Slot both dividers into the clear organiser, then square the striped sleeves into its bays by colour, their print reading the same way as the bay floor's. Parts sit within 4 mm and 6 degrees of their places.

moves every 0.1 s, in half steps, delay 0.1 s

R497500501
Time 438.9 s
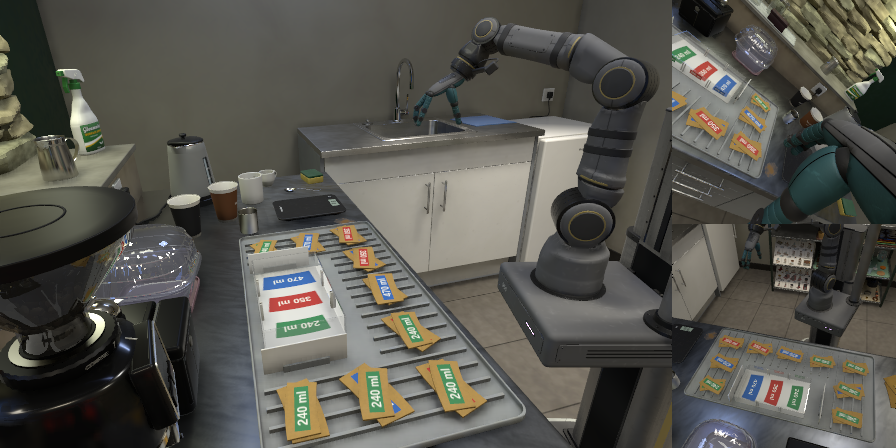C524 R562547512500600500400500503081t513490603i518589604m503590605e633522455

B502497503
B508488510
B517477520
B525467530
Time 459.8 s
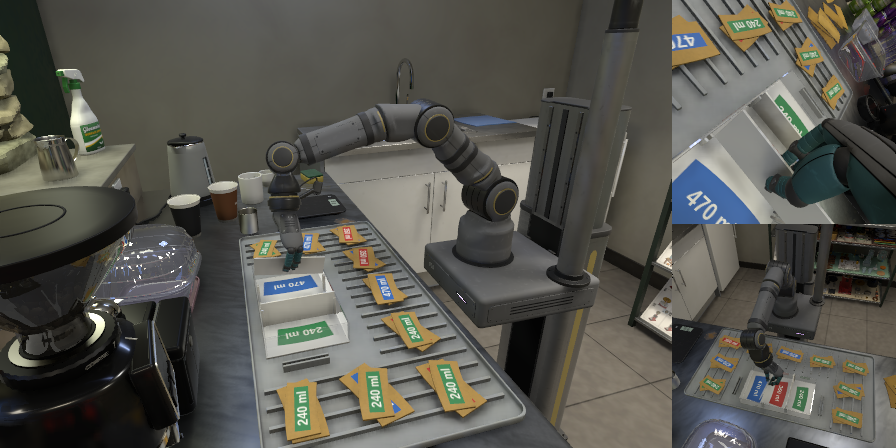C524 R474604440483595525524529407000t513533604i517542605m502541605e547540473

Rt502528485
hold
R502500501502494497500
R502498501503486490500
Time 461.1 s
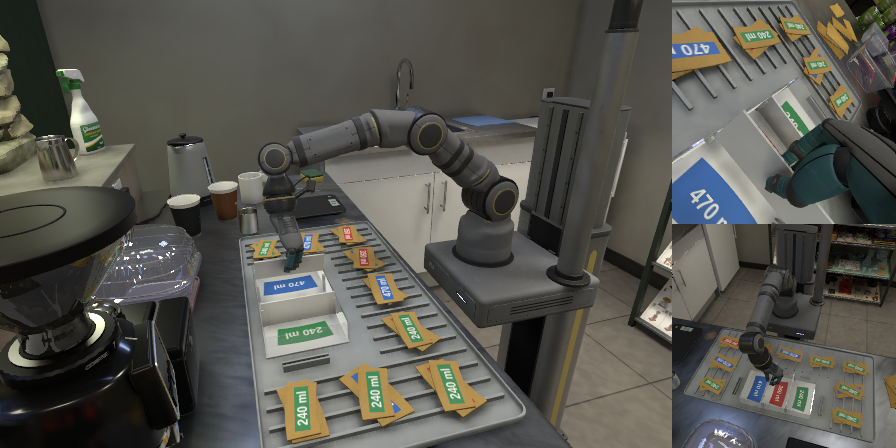C524 R474605440486596526533529410000t513533604i517542605m502541605e543544472

R501510503
R503506502
R505504503
R503506502502500497500
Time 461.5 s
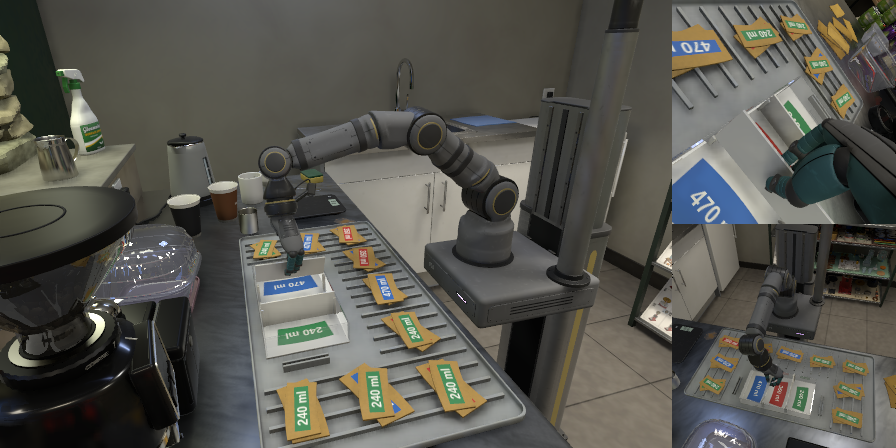C524 R474606440487596525534529410000t513533604i517542605m502541605e543544472

R502508501502500492500t501528485m503489494
R497508498
R496506495
R498502495
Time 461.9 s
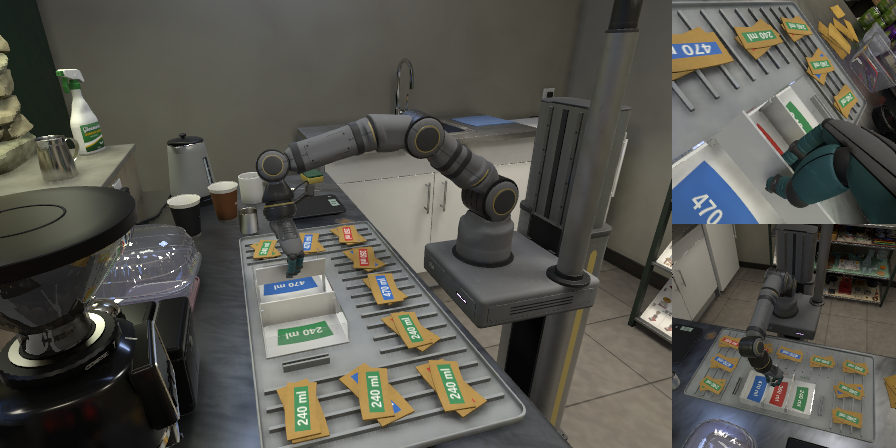C524 R475608440490596526535528411000t512533604i517542605m503542605e542545472

R501502494
R501502494498500499500
R500500496494500499500
R499498502488500498500
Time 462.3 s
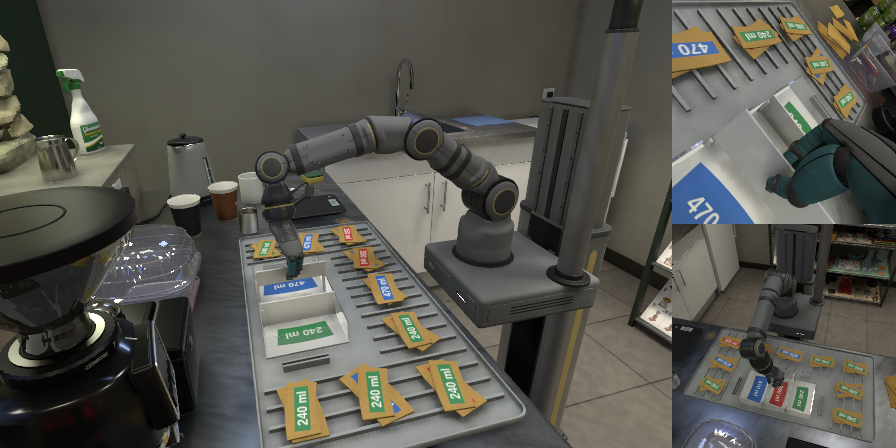C524 R475608439490596526535528410000t512533604i517543605m503542605e541546471

R498498508478500494500
R497500514471500490500
R495500520465500489500
R494502522466500490500
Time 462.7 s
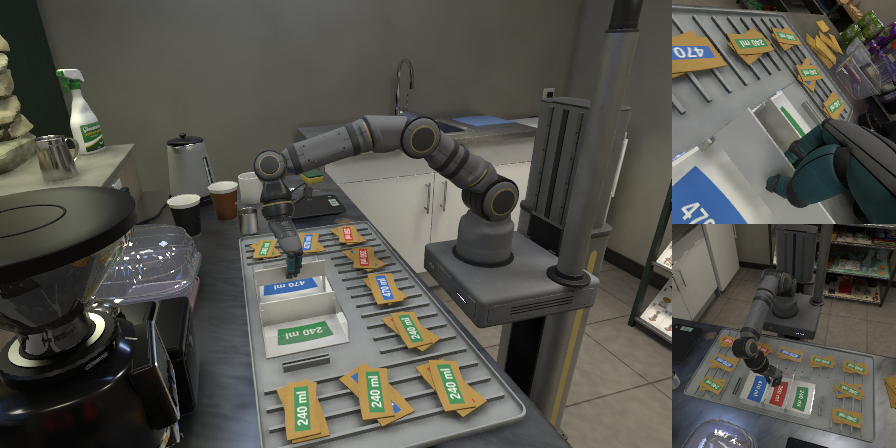C524 R474608439493599513535515408000t512533604i517543605m503542605e540546474

R494506522468500491500
R496508516476500493500
R496508511482500495500
hold
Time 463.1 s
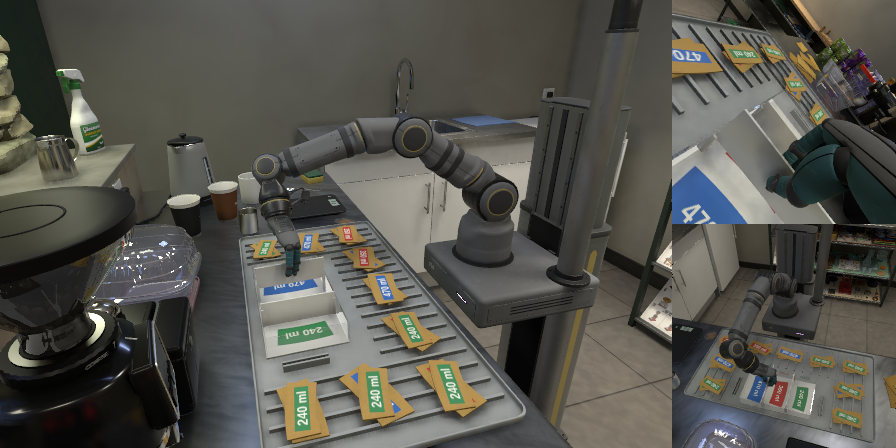C524 R474609441498600496536497407000t512533604i517543605m503542605e538548480

hold
hold
hold
R501510503
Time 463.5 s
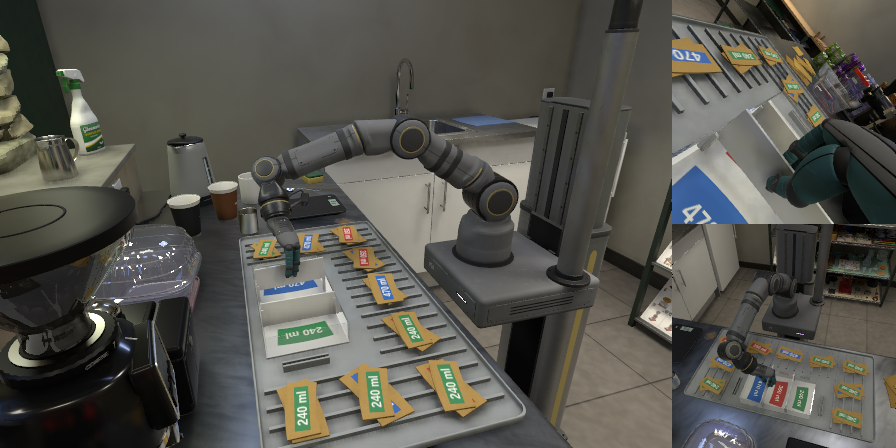C524 R474609442499600493535494407000t512533604i517543605m503542605e537549481

R501522503
R501532503
R499534502
R499528502
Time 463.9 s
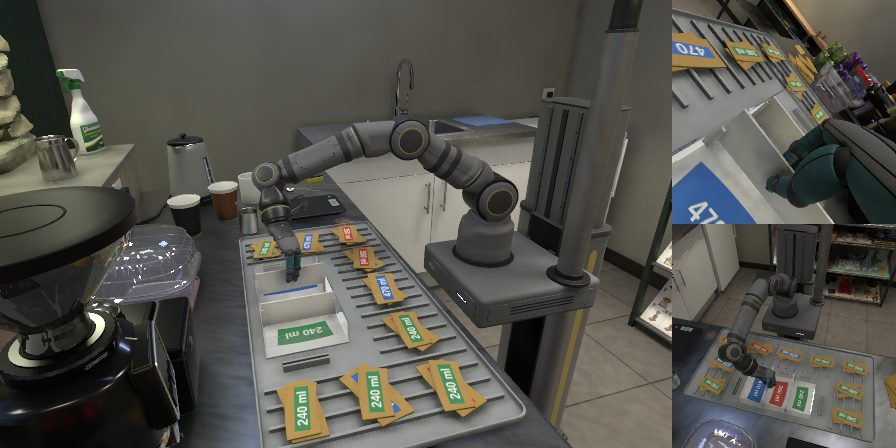C524 R474613442499600493535494407000t512533604i517543605m503542605e537549481

R499520502
R499512502
Rt501521490i499486493m501491495
Rt500507497i500495498m501497498
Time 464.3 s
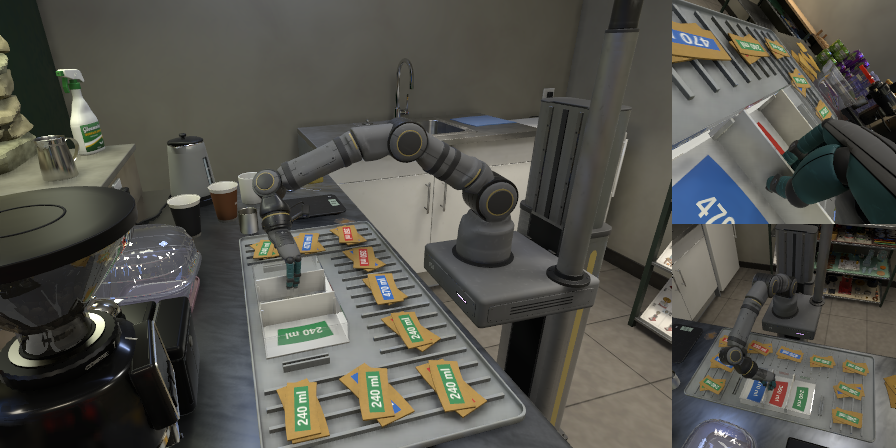C524 R474617442499600493535494407000t512533604i517543605m503542605e536550481

Rt500499500i500501500m500501500
R500498500t500499500i500502500
Rt500499500i500502500m500502500
Rt500498500i500502500m500502500
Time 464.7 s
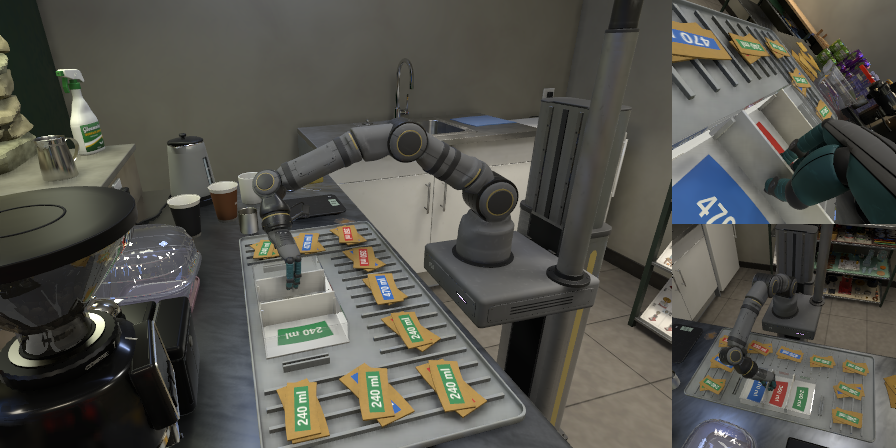C524 R474617442499600493535494407001t513531604i518545605m502543606e536551481

Rt500495500i499506500m500508500
Rt500494500i500507500m501509500
Rt500496500m501507500
Rt500499500
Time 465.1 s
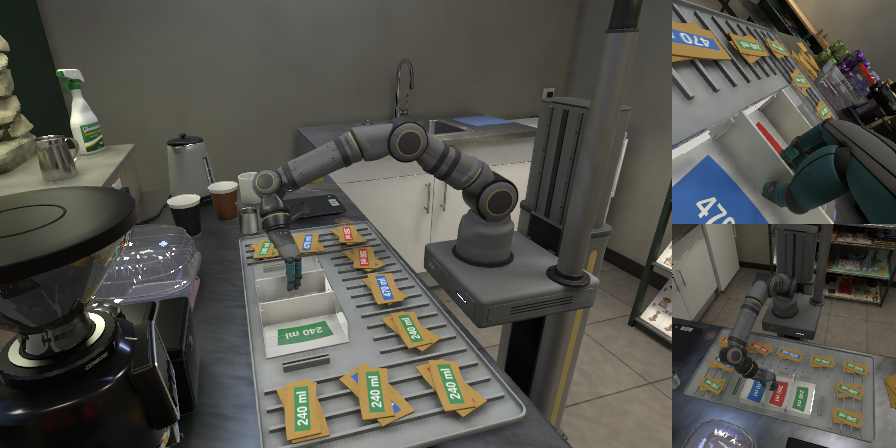C524 R474617442499600494535494407013t512526604i517551605m502551605e536550481

hold
hold
R499480502t500495501i500506500m500506500
R499460502t500493501i500508500m500508500
R499440502t500493500
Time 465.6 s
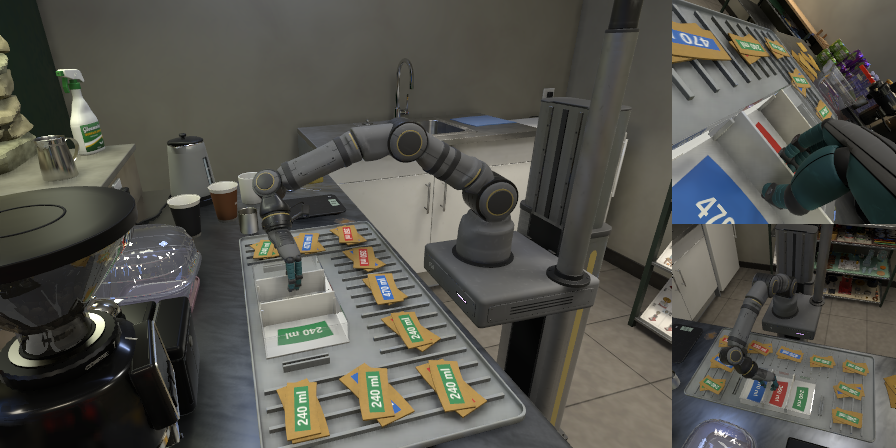C524 R474616442499600494535494407017t512525604i518554605m503554605e536550481

R502434501
R502450501
hold
hold
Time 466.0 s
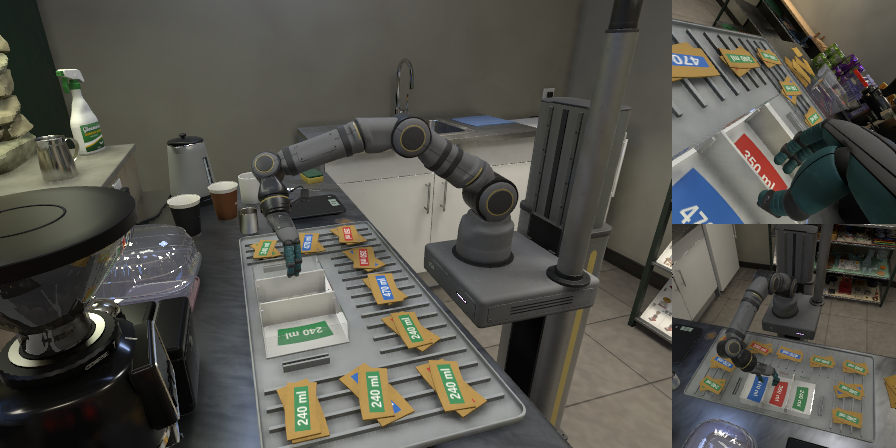C524 R474606442499600494535494407030t512518604i518561605m503561606e538548481

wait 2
Ri500501500m501499499
Rt500493501i499508501m501492495
Rt500483502i497518501m501479481
Rt500476500i496523499m501479468
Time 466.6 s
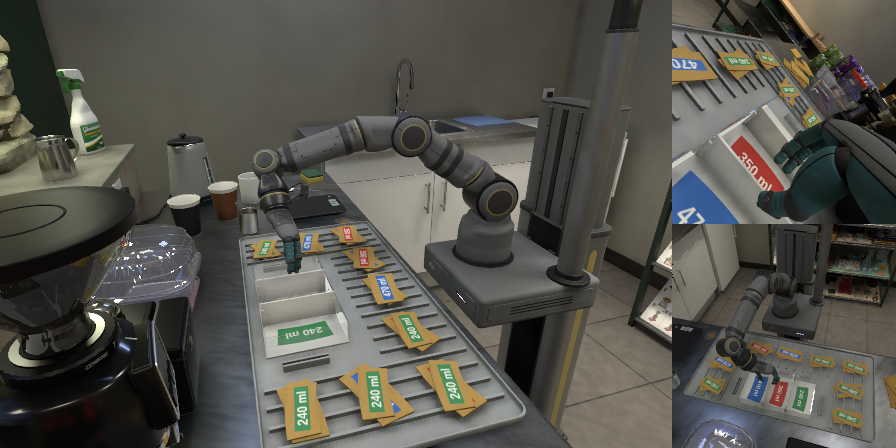C524 R474605442499600494535494407031t512517604i517563606m504558604e538548481

Rt500478498i496520497m501486466
Rt501487497m501495479
Rm501500490
Rm500500495
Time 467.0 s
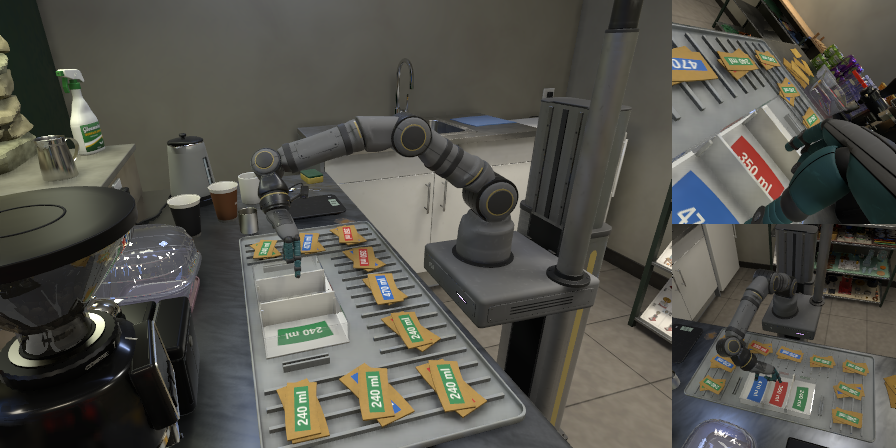C524 R474605442499600494535494407058t512492604i513588604m505537567e538548481

Rt500499500m500500497
hold
hold
hold
R491496516497514496500t500502501i500493502
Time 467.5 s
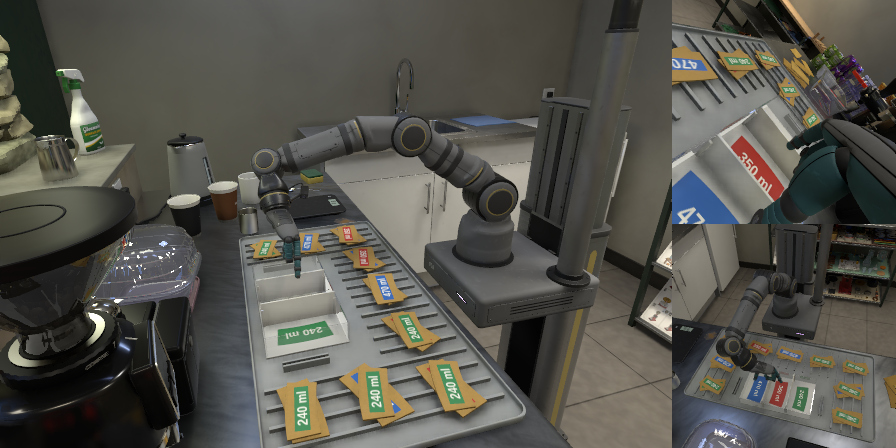C524 R474605442499600494535494407061t513489603i513589604m505537563e538548481

R483496534495532493500t500507501i500488501
R475496552492550489500t500511501i500485501
R472496562492558486500t500512501i500488500
R469498567493564484500t500512500i500488500e514482524
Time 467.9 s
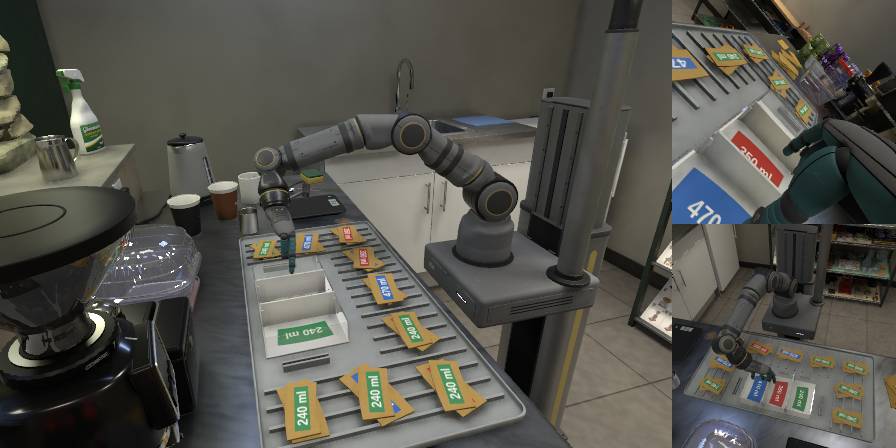C524 R472605446502600491521491403048t513496604i513577605m505537563e539546484

R468498569493566484500t500511500i500495500
R469500567491566483500t500510500i500495500
R468500569491566483500t500503500i500495500
R469502567491564483500t500511499i501485498m500500498
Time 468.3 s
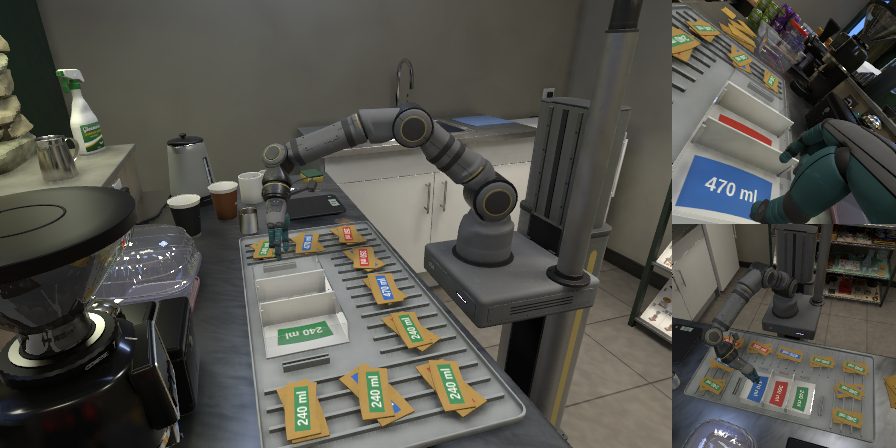C524 R467604457506599485482486403030t513509605i513567605m505537563e541543488

R470504570493564484500t500502500i500499500m500499500
R471508568493566484500t500501500i500504500m500500501
R471514568493566484500m500500501
R472518567493566484500
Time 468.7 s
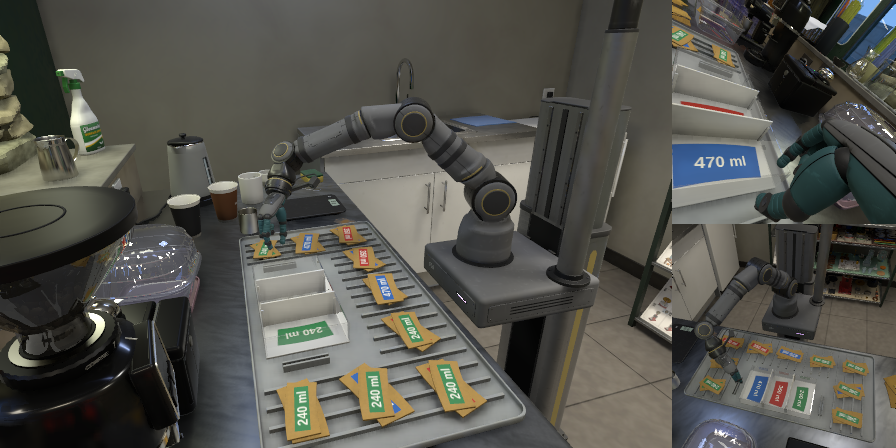C524 R461605469509597477445485418022t513515605i513562605m505536562e543541492

R471522564493566484500
R471524564493566484500
R474526563493564484500
R474528563493564484500
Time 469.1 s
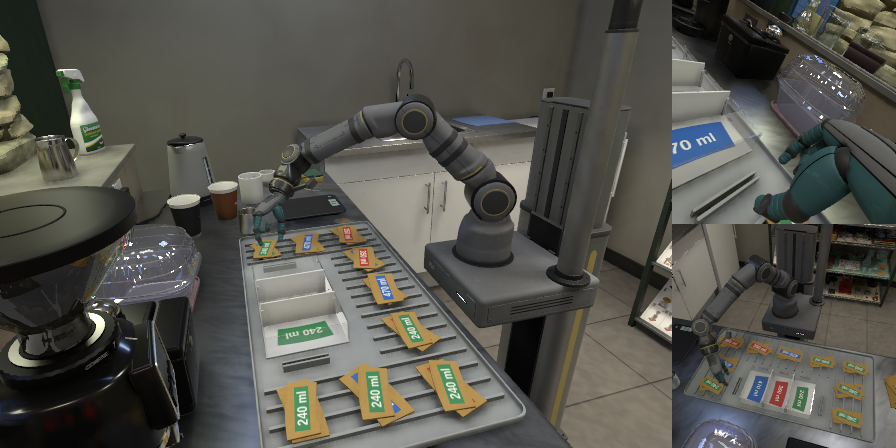C524 R456609480508595469417489446025t513513605i513565605m505536563e544540494

R476530560493564484500
R477528553493558487500
R481526547493550487500
R485520535496540491500
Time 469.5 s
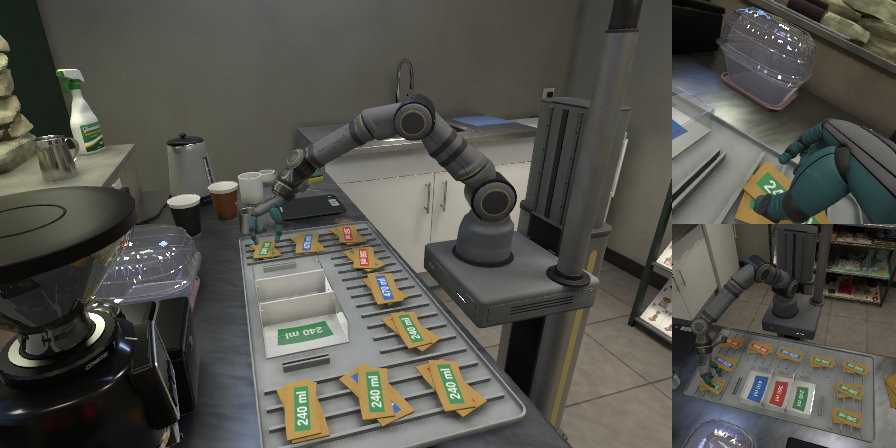C524 R452614490504593462402496480025t513513605i513565605m505536563e544541494

R488514525497530494500
R494508515
hold
R498500503500502500500
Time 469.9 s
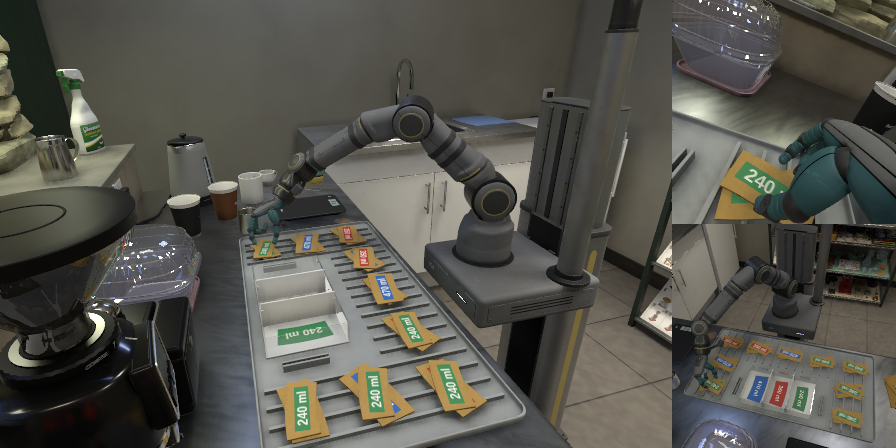C524 R450616495500591460400500500025t513513605i513565605m505536563e543542493

R499500502
R500500500
hold
R500504500
R501512498
R501518498
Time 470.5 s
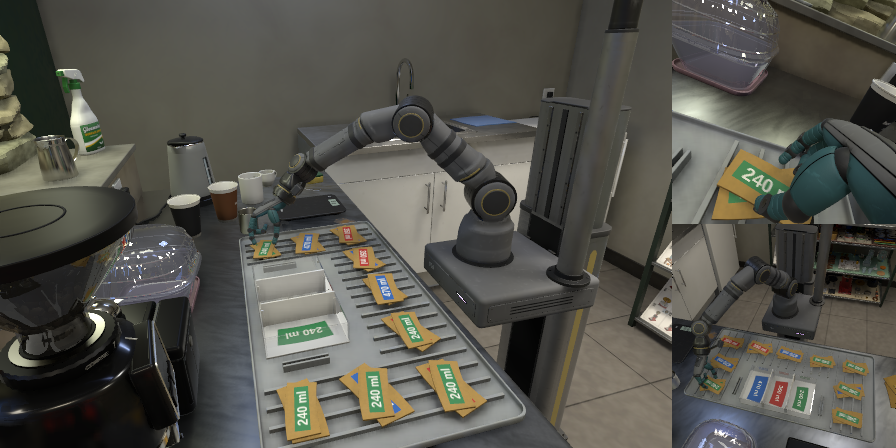C524 R450617495500591460400500501025t513513605i513565605m505536563e543542493

R501518498
R500514500
hold
hold
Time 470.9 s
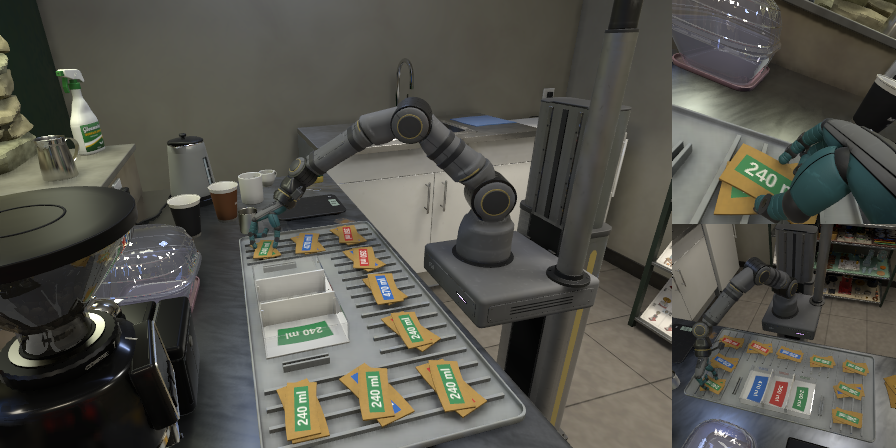C524 R450620495500591460400500501025t513513605i513565605m505536563e542542494

hold
R500504500497500498500t500503500i500499500
R500504500494500499500t500507499i500495500m500500499
R500504500492500498500t500511498i500490499m500500497
R500504500491500500500t500510498
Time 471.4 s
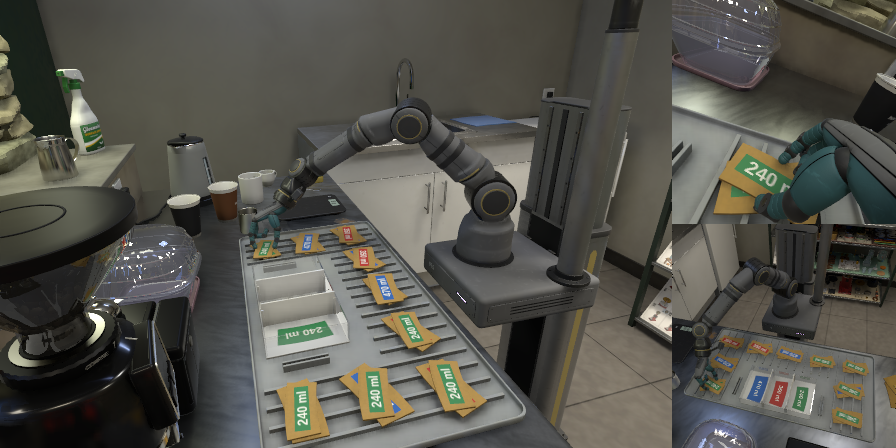C524 R450620495500591458400500501023t513515605i513565605m505537562e542543494

R500506500491500500500t500509499m500500497
R499506502491500500500i501491499m500500497
R500506500491500500500
R500504500492500498500m500500497e493508501
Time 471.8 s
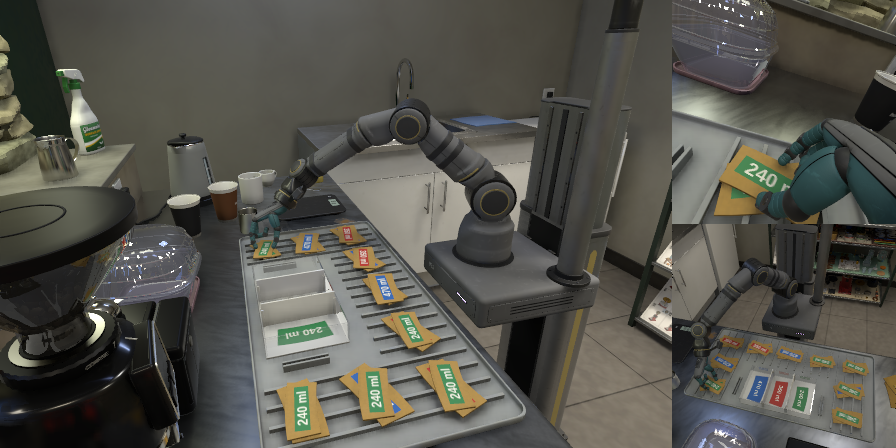C524 R450620495500589454400500501021t513516604i513563605m505537558e541543496

R500500500494500499500
R498494499
R499484497m500500498
R500476500t500508499i500493499m500500498
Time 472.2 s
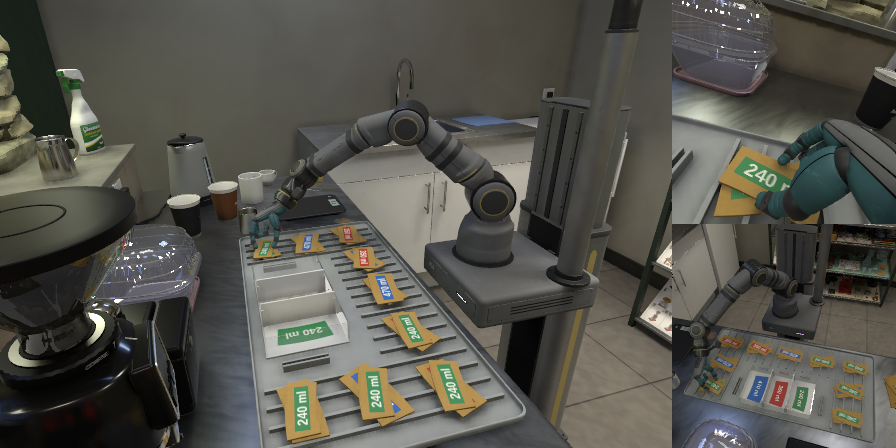C524 R450620495500587450400501501021t513516605i513563605m505537556e541544496

R500480500t500505499i500496499m500501498
R500488500t500504499i500497499m500501500
Rm500500502
hold
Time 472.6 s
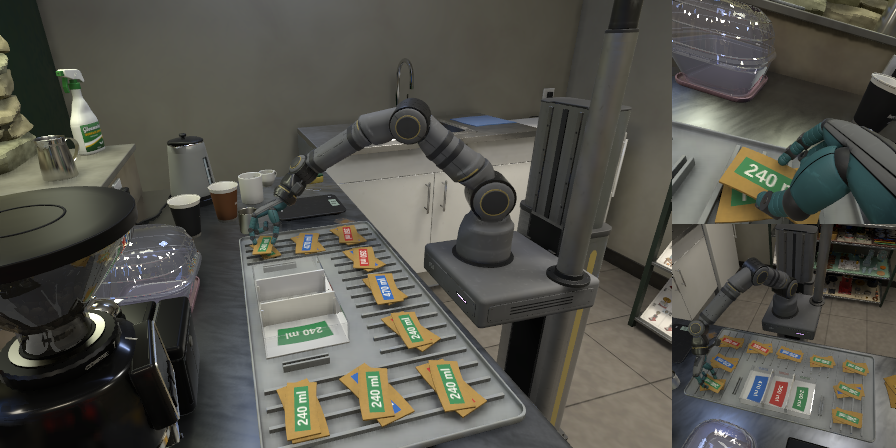C524 R450617495500587450400501501022t513517605i513564605m505537554e542543496

hold
R506486485502488501500
R512472466504474505500
R520452445507458508500
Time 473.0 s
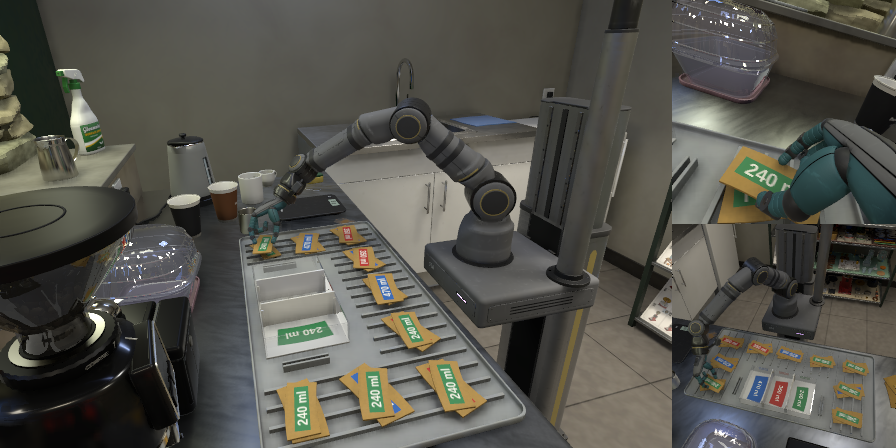C524 R450615494501587451400500498021t513517604i513564605m505537556e542543496

R524442429508448511500
R529440415509440512500
R532446406509436512500m500500501
R536458399509434512500t500505500i500495500
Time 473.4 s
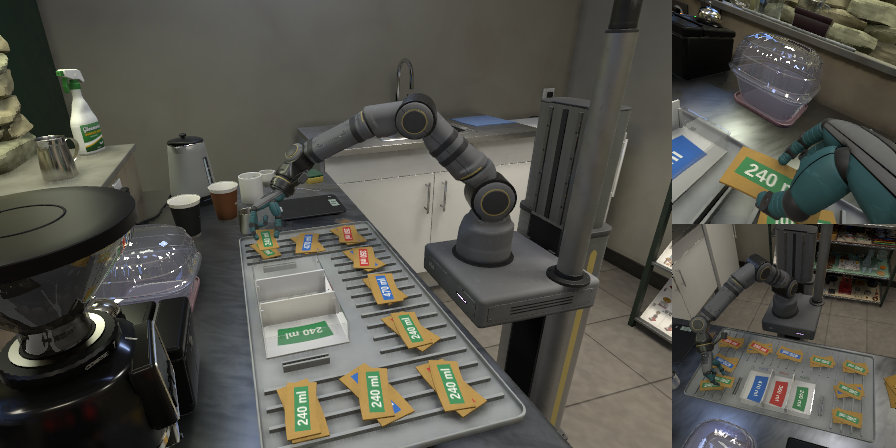C524 R455606481510590457406495467021t513517604i513564605m505537556e544540494

R538470395509436512500t500506499i500494499m500500499
R540482392509436512500t500507499i501493499
R541492390509436512500t500506499i501494499
R541496390509434512500t500503500i500497500
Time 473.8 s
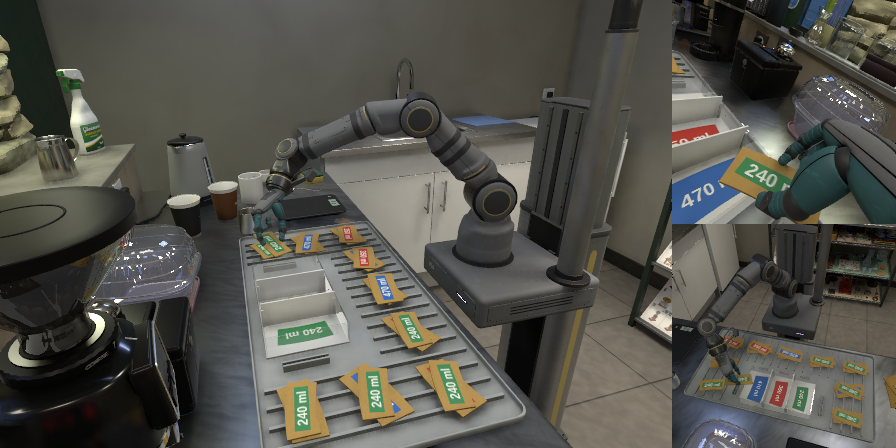C524 R462601464517593468425491434021t513517605i513564605m505537555e545539490

R541500390509434512500m500500501
R541498390509436512500
R541498390509436512500
R544498389509436512500
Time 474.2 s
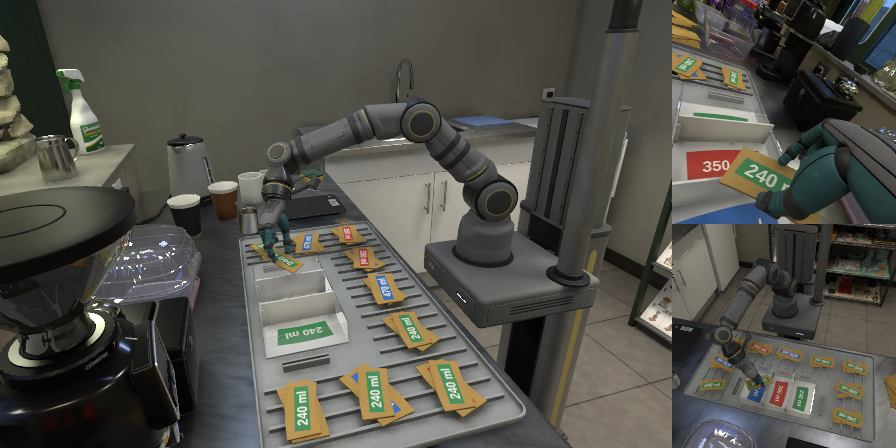C524 R469601445520596481457492410021t513517605i512564605m505537556e544541485

R543498391509436512500e486526448
R543500391509436512500e484532443
R542500393509438512500
R538500404508444511500
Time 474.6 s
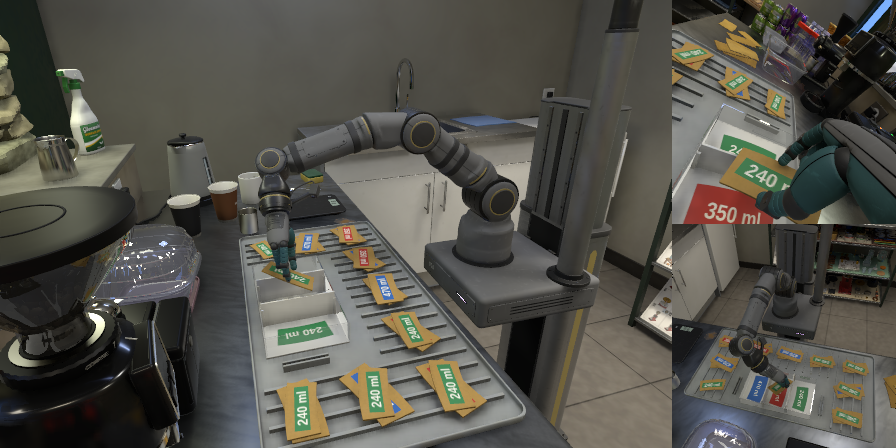C524 R476601427518598495494496400021t513517605i512564605m505537556e541545477

R534498418506452510500
R526498437505462507500
R519498453503472506500
R510500474
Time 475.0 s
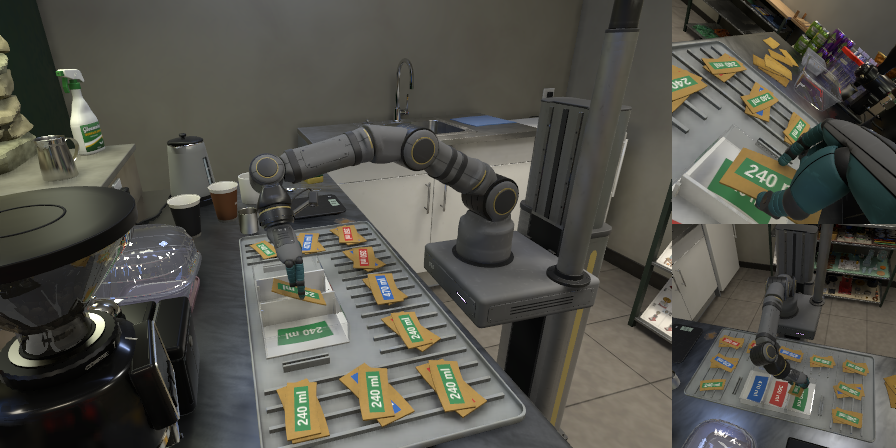C524 R481601413513599503522500402021t513517605i512564605m505537556e539551468

hold
R501500498500498500500
hold
hold
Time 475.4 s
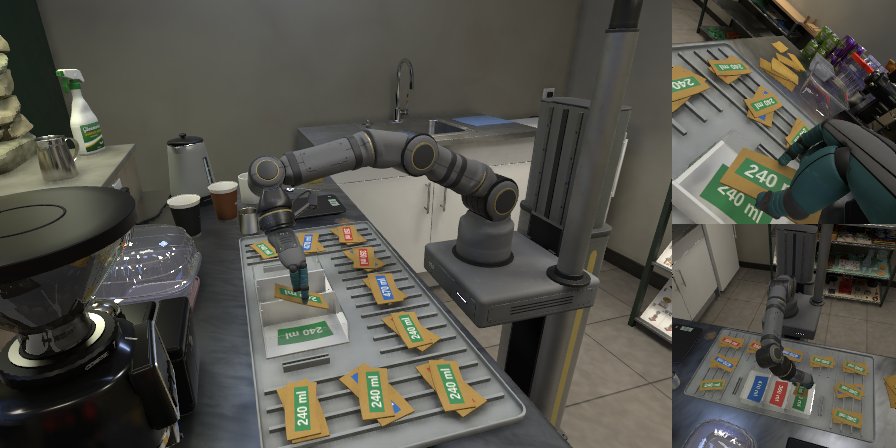C524 R482601411511599504526501404021t513517605i512564605m505537556e538554466

hold
R505524503498498499500
R510550506
R509572505
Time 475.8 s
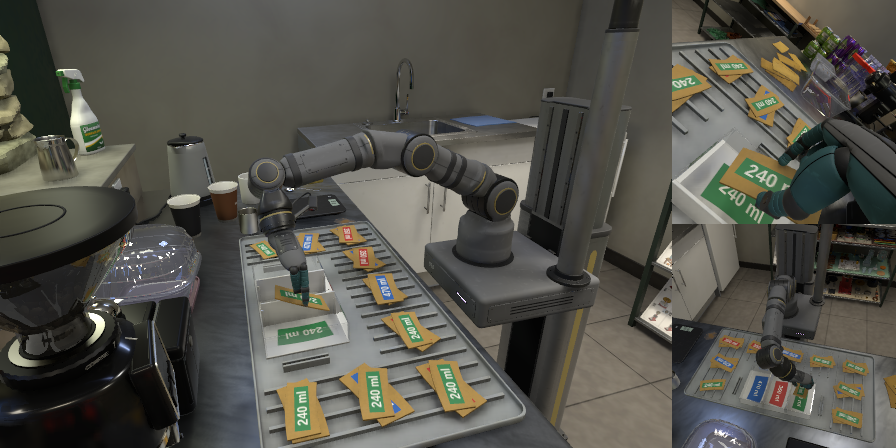C524 R483604411512599504527501404021t513517605i512564605m505537556e538554466

R505578503500498500500
R498572499
R494560499
R493542501
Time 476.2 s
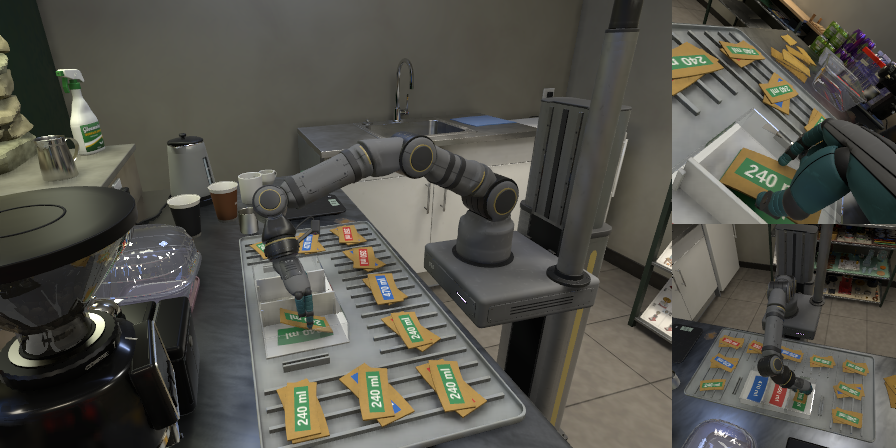C524 R483616411512599504528500404021t513517605i512564605m505537556e537555466

R495524502
R497510501
Rt500503499m500500501
R500500500499500502500t500502499i501498500m500500502
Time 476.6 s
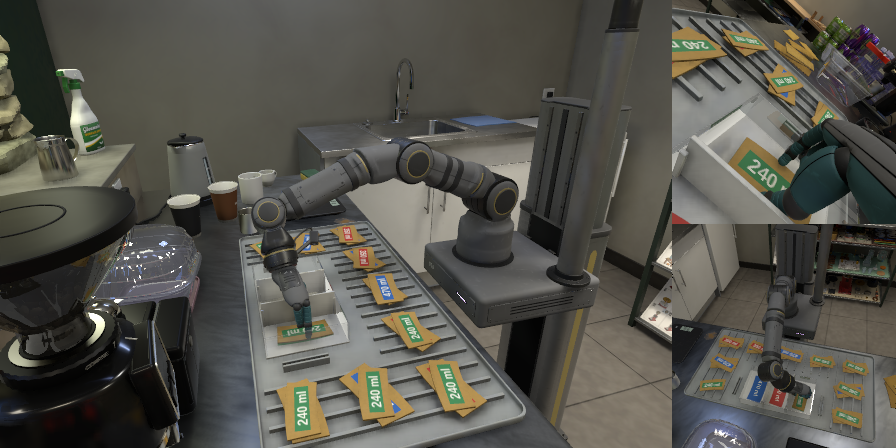C524 R482621411512599504528500404021t513517605i512564605m505537556e536558466

R502500501499500506500t500499500i501500500m500500504
Rt500497500i500501500m500500505
Rt500496500i500502500m500500504
Rt500497500
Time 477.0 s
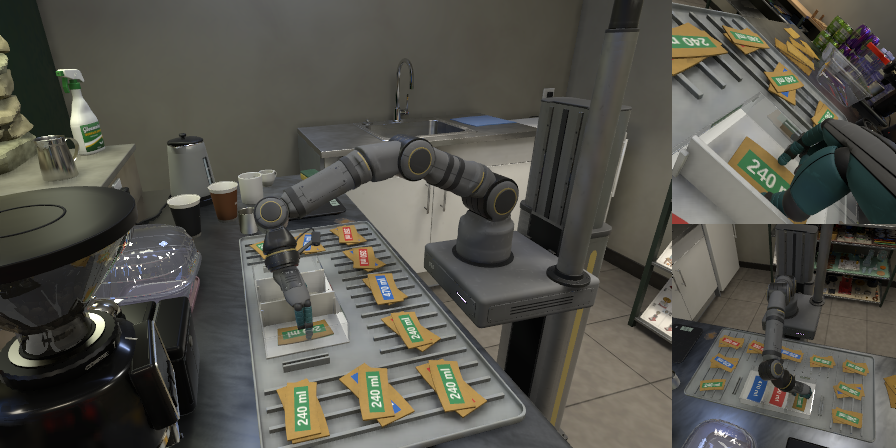C524 R482621411509600503528501404023t513515605i513564605m505537561e536556466

R499498502i500501500
hold
hold
R499482502
R499462502500502500500
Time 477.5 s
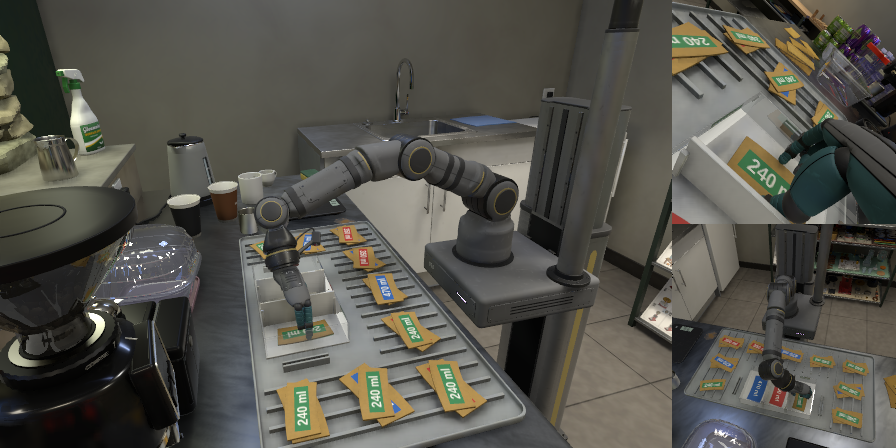C524 R482621411509600503528501404026t513513605i513565605m505537562e536556466

R496438507499506497500
R492424518497514496500
R478428554498530492500
R463440594495544488500
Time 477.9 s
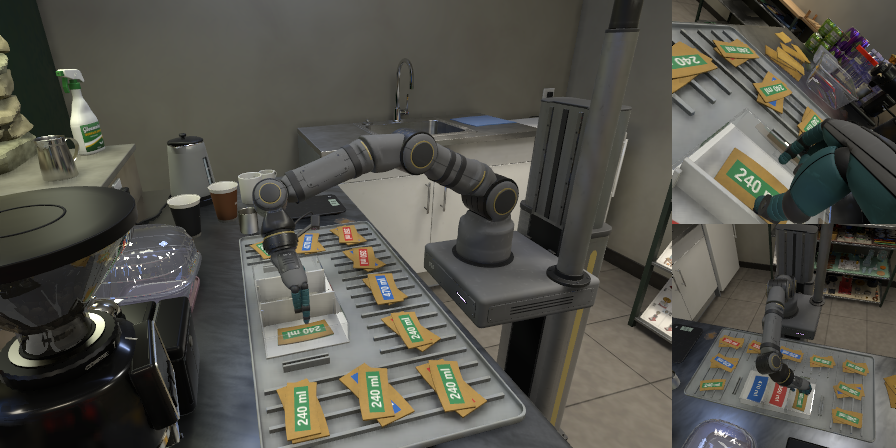C524 R481611412510599502523500403026t513513605i513565605m505537562e538553467

R452464627494552485500
R444482640494556485500e503474559
R443494647494558485500e501484556
R442498648494558485500
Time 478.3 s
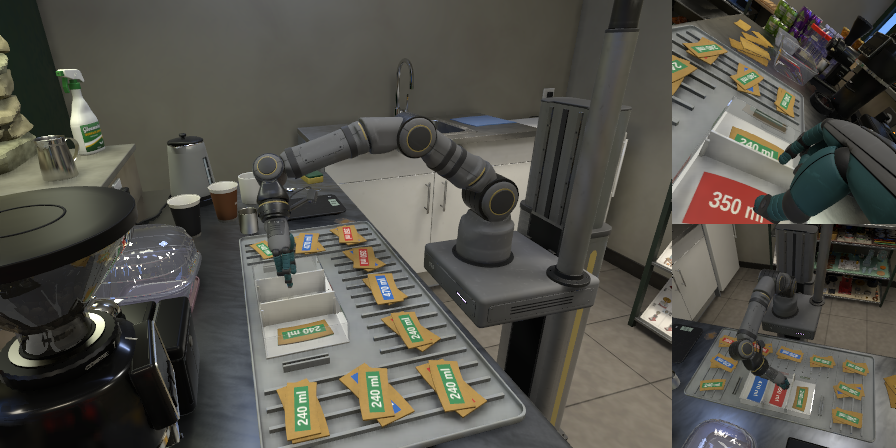C524 R474605433518598495493496400026t513513605i513565605m505537562e539547477

R443500649494558485500
R442502648495558484500
R443508647495558484500
R444518645494558485500
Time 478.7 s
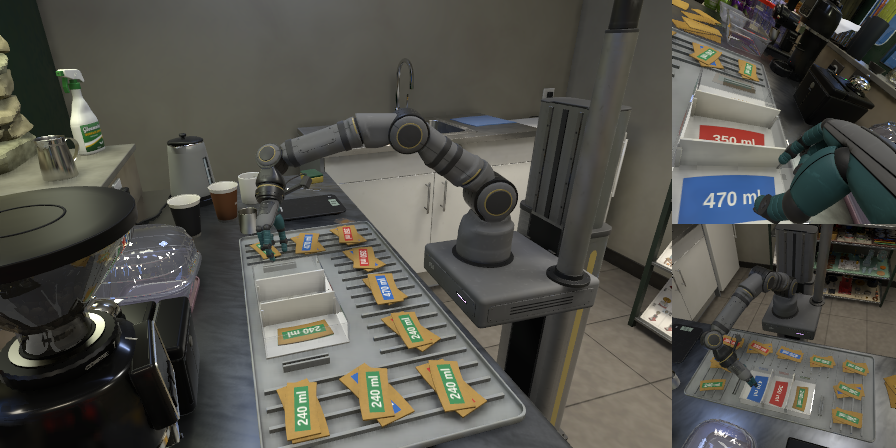C524 R464605458523596484459495409026t513513605i513565605m505537562e538547486

R446532641494556485500
R449542635496554486500
R457548618495550488500
R465548599496544491500
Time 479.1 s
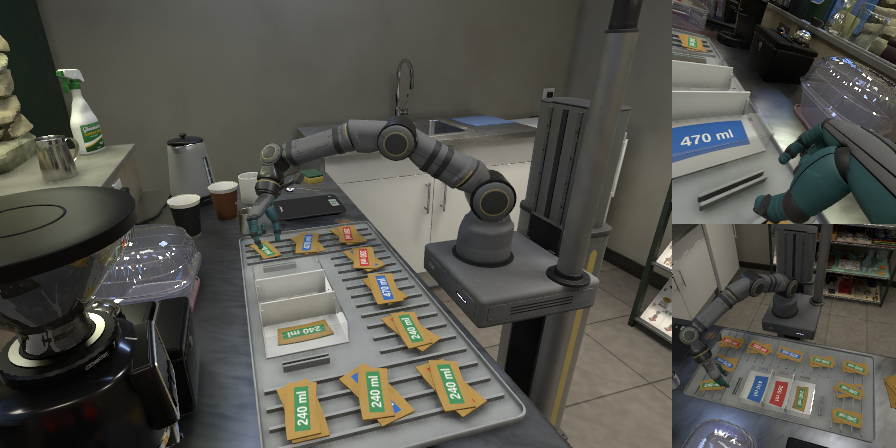C524 R455610481525593473431498428026t513513605i513565605m505537562e534553496

R470542577498534492500
R478532556498526495500
R487520536499516497500
hold
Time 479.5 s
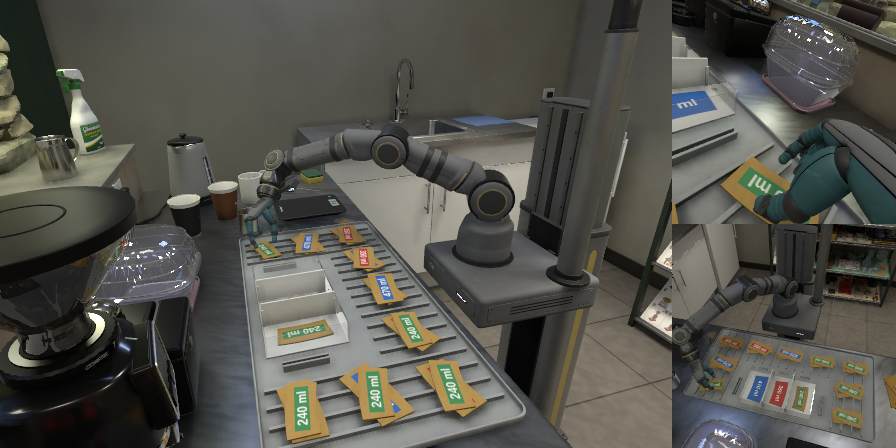C524 R450617494523591467418500443026t513513605i513565605m505537562e532560502

hold
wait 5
R501498498
hold
hold
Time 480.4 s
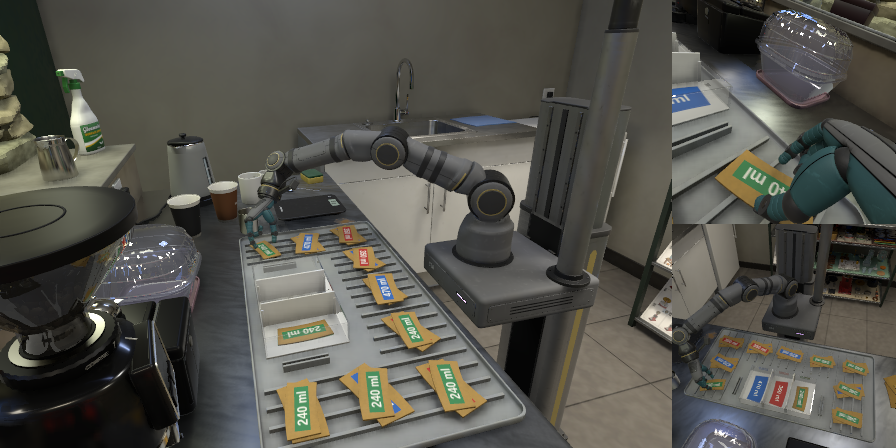C524 R450617495523591466417500445026t513513605i513565605m505537562e532560503

hold
R498510499501500498500
R498518499501502498500
R498522499
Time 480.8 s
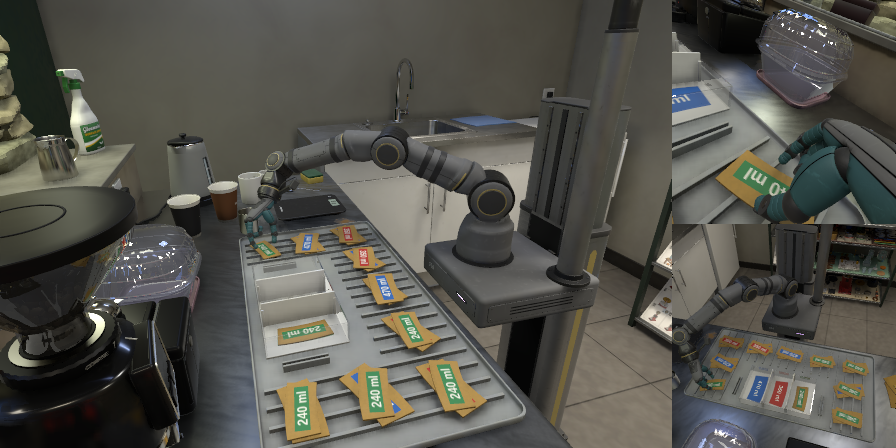C524 R450618495523591466417501445026t513513605i513565605m505537562e532560503

R498518499
hold
R500506500t500502500i500498500
R500504500498500499500t500505500i500496500
R500504500496500495500t500509499i501492499m500500498
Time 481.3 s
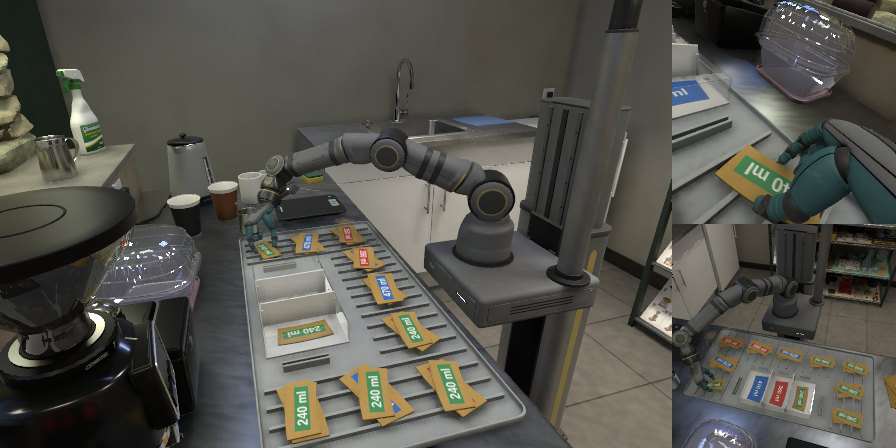C524 R449621495523591466416501445026t513513605i513565605m505537562e531561503

R500504500494500494500t500511498i501490498m500500497
R499506502492500493500t500510498i501490498
R500504500491500495500m500500497
R500504500493500496500
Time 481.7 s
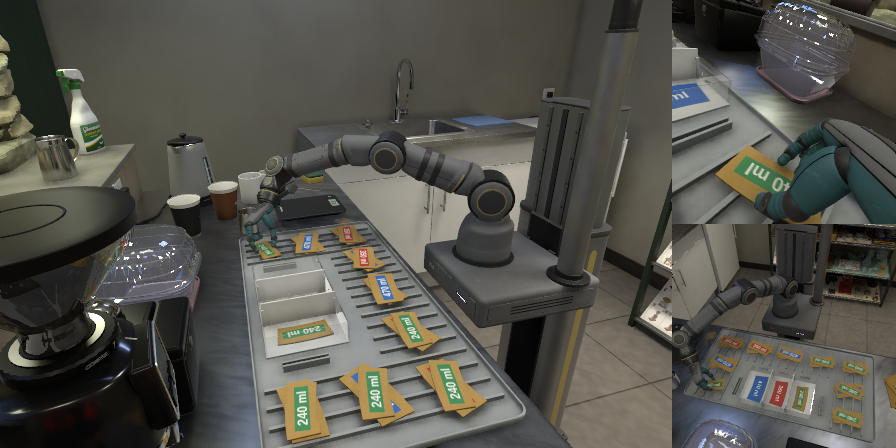C524 R449621495525590464416501445022t514515604i514563605m505537560e530564504

R500504500493500496500m500500497
R500504500494500494500
R500500500
R500494500m500500498
